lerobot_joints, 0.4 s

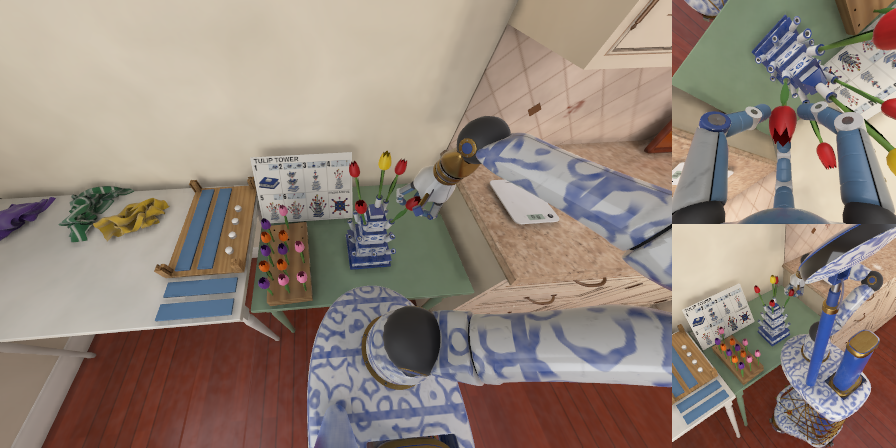R joints -71 -49 -62 127 -43 66 6, 385 -90 401, 28 11 -95, 89 33 30, 36, tips 0 -26 146, 22 13 146, -23 13 146. Torso joints 593. Base. Camera 12 146 866, 57 -4 -82, -7 -100 0
{"j1.pos": -71.4, "j2.pos": -48.7, "j3.pos": -61.5, "j4.pos": 126.8, "j5.pos": -43.4, "j6.pos": 66.4, "j7.pos": 6.3, "grip.pos": 25, "thumb_x.pos": 0.0, "thumb_y.pos": -25.5, "thumb_z.pos": 145.7, "index_x.pos": 22.5, "index_y.pos": 12.8, "index_z.pos": 145.9, "middle_x.pos": -22.8, "middle_y.pos": 13.1, "middle_z.pos": 146.0, "t1.pos": 592.8, "forward.pos": 0.0, "left.pos": 0.0, "turn_left.pos": 0.0}

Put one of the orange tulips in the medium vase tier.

{"j1.pos": -69.6, "j2.pos": -47.5, "j3.pos": -53.3, "j4.pos": 121.9, "j5.pos": -38.5, "j6.pos": 73.8, "j7.pos": 8.3, "grip.pos": 35, "thumb_x.pos": 0.0, "thumb_y.pos": -33.0, "thumb_z.pos": 146.7, "index_x.pos": 28.4, "index_y.pos": 16.2, "index_z.pos": 146.0, "middle_x.pos": -28.7, "middle_y.pos": 16.3, "middle_z.pos": 147.0, "t1.pos": 593.4, "forward.pos": -0.1, "left.pos": 0.0, "turn_left.pos": 0.0}
